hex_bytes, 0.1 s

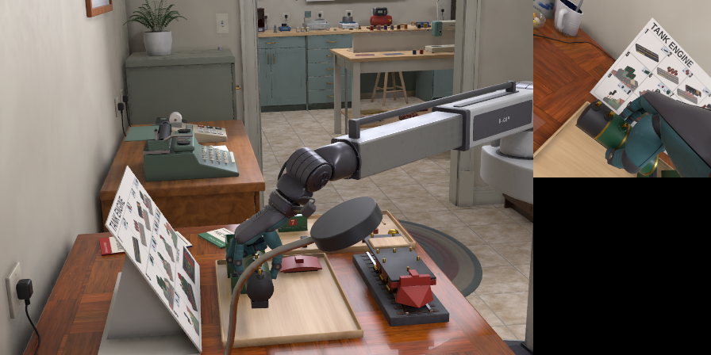R -39 549 1293, 0 100 0, -99 0 -11, 46, tips 15 14 122, 24 75 123, 6 75 122, -8 28 68, -16 30 59. Base. Camera 659, -1 26 96, 100 3 0

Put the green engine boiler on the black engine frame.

8048017F2800800800AAD800800800800800800800800800800800800800800800800800800
